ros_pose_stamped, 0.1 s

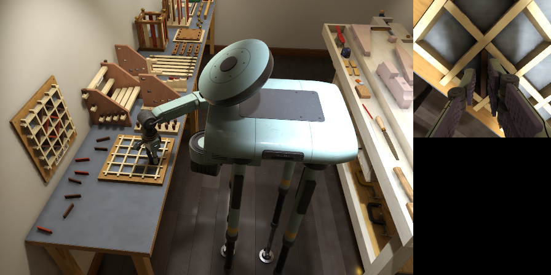R 503 -157 49, 0 0 -100, 70 -71 0, 16. Base. Camera 129 834 1133, 9 -73 -68, -99 -11 -1
pose: {position: {x: 0.5026, y: -0.1570, z: 0.0487}, orientation: {x: -0.925, y: -0.380, z: -0.001, w: 0.001}}
gripper: {position: 0.0163}
base: {forward: 0.0000, left: 0.0000, turn_left: 0.000}

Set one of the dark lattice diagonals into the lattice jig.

pose: {position: {x: 0.5125, y: -0.1604, z: 0.0597}, orientation: {x: -0.930, y: -0.368, z: -0.002, w: 0.001}}
gripper: {position: 0.0174}
base: {forward: 0.0002, left: 0.0000, turn_left: 0.000}
